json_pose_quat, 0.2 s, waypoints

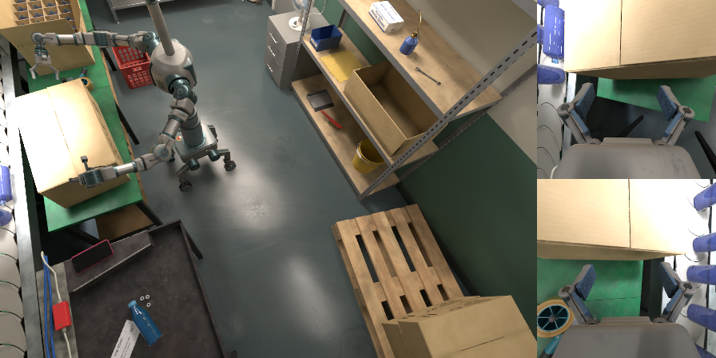R 681 -375 989, 38 58 -72, 88 1 47, 96. L 675 379 991, 38 -57 -72, -88 1 -47, 96. Base. Camera 297 1312 2307, -30 -33 -89, -85 52 10
{"right": {"position": [0.681, -0.375, 0.989], "rotation": [0.047, -0.598, -0.708, -0.372], "gripper": 0.096}, "left": {"position": [0.675, 0.379, 0.991], "rotation": [0.043, 0.601, -0.708, 0.369], "gripper": 0.096}, "base": [0.000, 0.000, 0.000]}

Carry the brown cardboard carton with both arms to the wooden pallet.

{"right": {"position": [0.680, -0.369, 0.957], "rotation": [0.051, -0.604, -0.706, -0.367]}, "left": {"position": [0.675, 0.370, 0.957], "rotation": [0.044, 0.601, -0.708, 0.369]}}
